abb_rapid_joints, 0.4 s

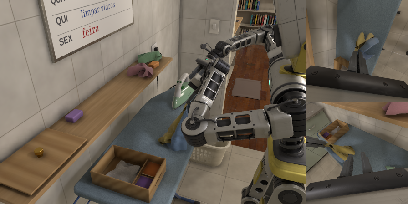R joints 141 77 -141 131 -86 28 4, 432 -185 1136, 56 59 -58, 73 -69 0, 22. L joints 72 12 -66 119 48 -115 -10, 408 -6 1103, 53 -6 -85, -84 9 -53, 2. Torso joints 485. Base. Camera 236 941 1653, 30 -81 -50, -94 -33 -2
T_ROB_R: MoveAbsJ [141.1,77.3,-141.0,130.9,-86.2,28.3,3.9], vmax, fine, tool0;
T_ROB_R: g_MoveTo 21.8;
T_ROB_L: MoveAbsJ [72.2,11.7,-65.7,119.1,48.2,-114.9,-9.7], vmax, fine, tool0;
T_ROB_L: g_MoveTo 2.3;
Set_torso [484.6];
Set_base [0.0,0.0,0.0];

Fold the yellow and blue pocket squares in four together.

T_ROB_R: MoveAbsJ [141.0,77.3,-141.2,131.0,-86.5,28.1,4.0], vmax, fine, tool0;
T_ROB_L: MoveAbsJ [86.1,15.9,-65.3,113.5,67.4,-111.7,-8.3], vmax, fine, tool0;
T_ROB_L: g_MoveTo 3.3;
Set_torso [485.6];
